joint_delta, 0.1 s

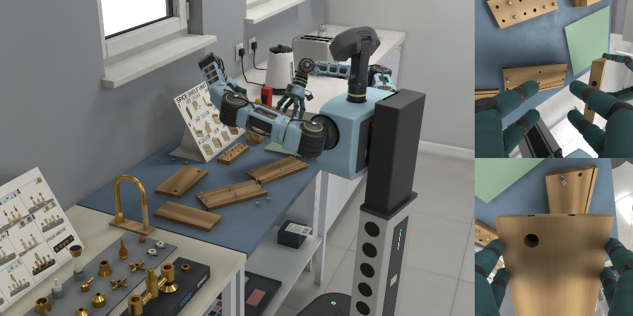R joints 89 64 -82 103 -61 77 55, 464 -182 1014, -3 56 -83, -95 25 20, 104, tips 19 -59 132, 19 61 132, -19 61 132, -19 -59 132. L joints 101 20 -85 55 -55 93 -55, 547 37 1100, -19 -51 -84, -5 -85 53, 31, tips 19 24 131, 19 -24 131, -19 -24 131, -19 24 131. Torso joints 669. Base. Camera -828 1604 1869, 60 -68 -43, -75 -66 0

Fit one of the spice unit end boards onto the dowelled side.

R500503501502501498499485t500535501i500444497m500444497r500554496 L425487569470587456466501t500500500i500500500m500500500r500500500 B500500500
